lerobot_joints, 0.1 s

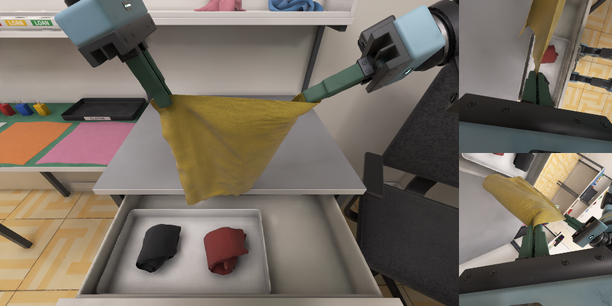R joints 164 54 -112 105 153 -51 173, 512 -125 398, 9 83 -56, -70 45 56, 2. L joints 154 34 -88 93 122 -88 -26, 509 100 397, 3 -34 -94, -100 -1 -3, 2. Torso joints 258. Base. Head 0 42. Camera 242 0 524, 74 0 -67, 0 -100 0
{"right_j1.pos": 164.5, "right_j2.pos": 54.0, "right_j3.pos": -112.0, "right_j4.pos": 105.1, "right_j5.pos": 152.7, "right_j6.pos": -51.0, "right_j7.pos": 172.6, "right_grip.pos": 2, "left_j1.pos": 154.5, "left_j2.pos": 34.5, "left_j3.pos": -87.6, "left_j4.pos": 92.9, "left_j5.pos": 122.4, "left_j6.pos": -88.2, "left_j7.pos": -26.0, "left_grip.pos": 2, "t1.pos": 257.8, "forward.pos": 0.0, "left.pos": 0.0, "turn_left.pos": 0.0, "pan.pos": 0.1, "tilt.pos": 42.0}

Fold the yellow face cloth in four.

{"right_j1.pos": 164.5, "right_j2.pos": 54.0, "right_j3.pos": -112.0, "right_j4.pos": 105.1, "right_j5.pos": 152.7, "right_j6.pos": -51.0, "right_j7.pos": 172.6, "right_grip.pos": 0, "left_j1.pos": 154.3, "left_j2.pos": 35.4, "left_j3.pos": -87.4, "left_j4.pos": 93.2, "left_j5.pos": 122.3, "left_j6.pos": -88.6, "left_j7.pos": -26.5, "left_grip.pos": 0, "t1.pos": 257.8, "forward.pos": 0.0, "left.pos": 0.0, "turn_left.pos": 0.0, "pan.pos": 0.1, "tilt.pos": 41.9}
